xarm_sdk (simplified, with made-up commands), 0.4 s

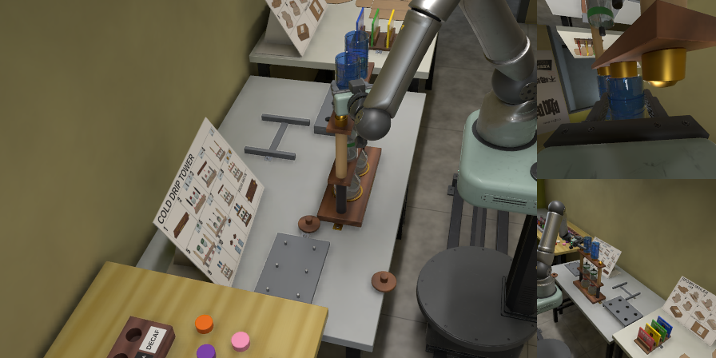R 436 130 389, 43 -88 -20, 90 44 0, 60. Camera 178 1348 1217, 28 -69 -67, -95 -30 -8
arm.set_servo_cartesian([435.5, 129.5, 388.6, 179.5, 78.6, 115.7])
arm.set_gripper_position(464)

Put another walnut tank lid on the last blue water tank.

arm.set_servo_cartesian([435.5, 129.7, 393.8, 180.4, 78.4, 116.7])
arm.set_gripper_position(387)
